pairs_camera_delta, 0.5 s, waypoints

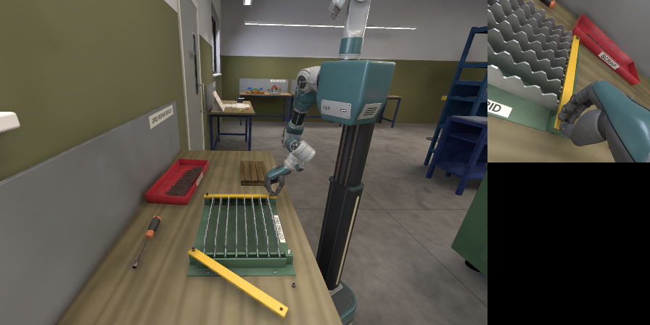R 133 133 987, -3 92 39, -98 -9 15, 0, tips 15 38 124, 24 52 125, 5 53 125, -10 43 56, -22 42 51. Base. Camera 553, 2 -93 -38

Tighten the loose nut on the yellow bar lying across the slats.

position x=-1 y=-2 z=+0 rotation rx=+0.3 ry=-3.5 rz=-1.2 grip=+7 thumb thumb_x=+0 thumb_y=-4 thumb_z=+0 index index_x=+0 index_y=+3 index_z=+0 middle middle_x=+0 middle_y=+3 middle_z=+0 ring ring_x=+0 ring_y=+0 ring_z=+0 little little_x=+1 little_y=-1 little_z=+0 | base forward=+0 left=+0 turn_left=+0.0
